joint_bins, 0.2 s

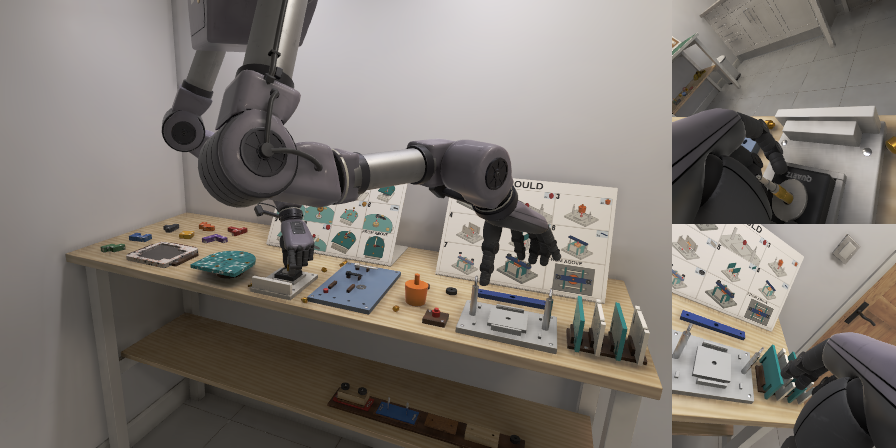R joints -28 24 122 24 -47 -3, 359 -321 221, 13 3 -99, 96 26 14, 96, tips 15 -12 123, 26 105 124, 5 106 125, -16 106 122, -40 102 103. L joints -29 9 97 47 -74 -100, 141 220 28, -5 0 -100, -1 100 0, 25, tips 15 -19 108, 23 -74 110, 5 -44 73, -11 -40 66, -27 -38 59. Torso joints 790. Base. Camera -191 -904 511, 36 89 -28, 93 -37 2

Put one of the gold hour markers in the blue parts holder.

128 128 128 128 128 128 255 128 128 128 128 128 128 128 128 128 128 128 128 128 128 128 127 128 129 128 128 129 67 128 128 128 128 128 128 128 128 129 128 128 128 128 128 128 128 128 128 128
